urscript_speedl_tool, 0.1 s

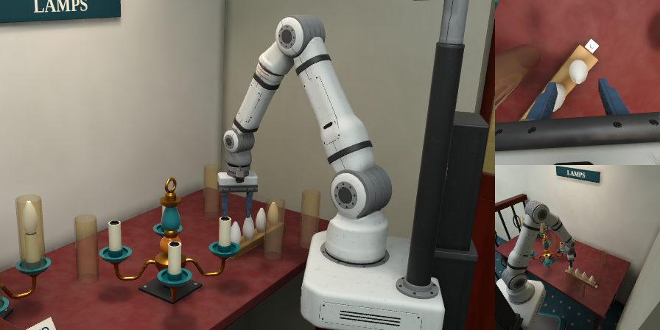R -6 679 1666, 0 100 0, -99 0 -16, 57. Camera 809, 1 30 95, 100 -4 0

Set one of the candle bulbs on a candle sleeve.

speedl(in_tool([-0.001, 0.000, 0.046, 0.00, 0.00, 0.00]), a=5)
rq_move(123)
